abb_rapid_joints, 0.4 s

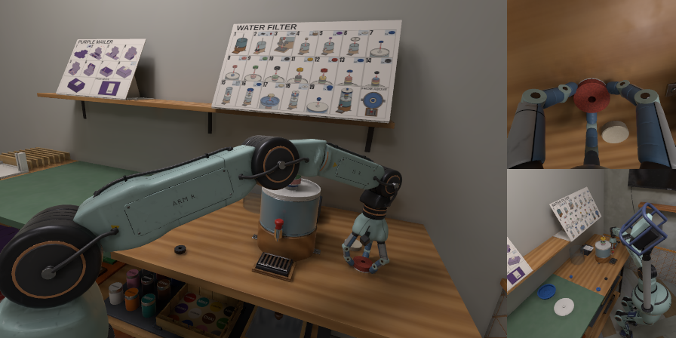R joints 44 59 42 8 72 -94, 468 -478 18, -1 1 -100, 67 74 1, 48, tips 0 -32 146, 28 16 146, -27 16 146. Torso joints 165. Base. Camera -274 -387 484, 90 32 -29, 34 -94 5
MoveAbsJ [44.4,58.9,41.6,8.4,72.5,-94.4], vmax, fine, tool0;
g_MoveTo 48.2;
Set_thumb [0.0,-31.8,145.9];
Set_index [28.4,16.4,146.0];
Set_middle [-27.3,16.2,145.9];
Set_torso [164.9];
Set_base [0.0,0.0,0.0];

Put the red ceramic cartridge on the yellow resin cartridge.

MoveAbsJ [43.6,53.0,41.0,8.3,79.4,-89.5], vmax, fine, tool0;
g_MoveTo 33.4;
Set_thumb [0.0,-14.8,140.1];
Set_index [7.6,4.2,137.3];
Set_middle [-6.6,3.7,137.1];
Set_base [-0.1,0.0,0.0];
